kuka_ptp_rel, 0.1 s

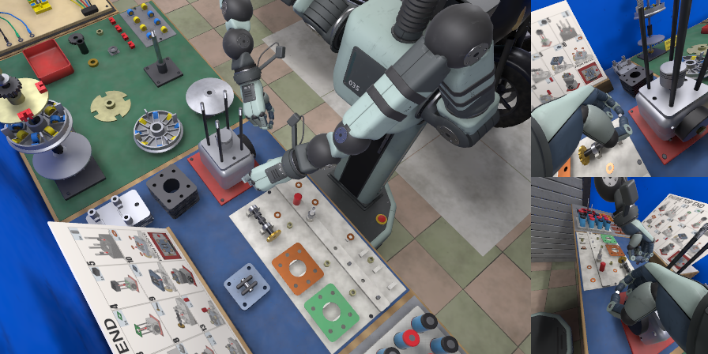R joints 143 63 47 137 29 -18 -38, 345 -101 131, -33 38 -87, 75 66 1, 0, tips 15 29 90, 16 46 92, 5 37 57, -8 35 51. L joints 156 -11 15 123 -19 14 27, 464 -23 117, -5 -50 -86, -99 11 0, 0, tips 15 -29 90, 16 -46 92, 6 -37 56, -8 -35 50. Torso joints 660. Base. Camera 744 301 880, -34 -35 -88, -76 64 4

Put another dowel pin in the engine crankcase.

R: PTP_REL {A1 3.62, A2 4.73, A3 -1.06, A4 -0.92, A5 5.33, A6 -2.05, A7 -1.34}
R: GRIP(0.4)
R: SET_ring({ring_x 0.0, ring_y 0.0, ring_z -1.1})
L: PTP_REL {A1 -0.67, A2 0.44, A3 3.15, A4 -2.15, A5 3.43, A6 -1.51, A7 1.31}
SET_torso({t1 -1.0})
